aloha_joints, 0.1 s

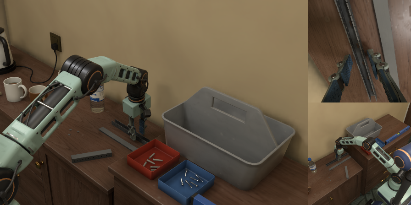R joints -9 61 10 60 -7 50 -72, 702 184 34, 15 10 -98, -99 3 -14, 38. Torso joints 332. Camera -204 -720 922, 64 58 -50, 69 -73 4
[-0.153, 1.058, 0.182, 1.045, -0.119, 0.881, -1.251, 0.27, 0.332]

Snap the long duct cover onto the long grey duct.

[-0.155, 1.031, 0.182, 1.049, -0.118, 0.912, -1.246, 0.31, 0.332]
